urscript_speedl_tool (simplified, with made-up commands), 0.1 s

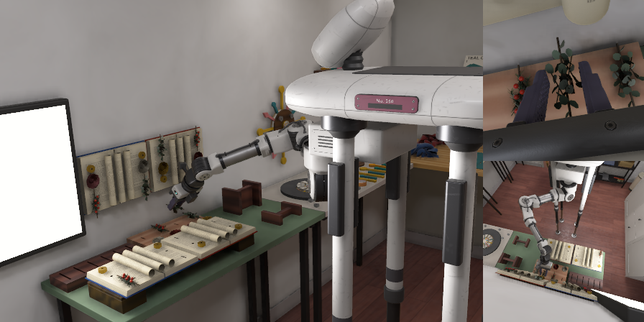R -276 614 1795, -53 72 45, 65 0 76, 34. Base. Camera 723, -1 25 97, 100 5 0

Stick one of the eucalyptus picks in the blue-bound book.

speedl(in_tool([-0.082, -0.136, -0.164, 0.00, 0.00, 0.00]), a=5)
rq_move(180)
set_base([0.000, 0.000, 0.00])
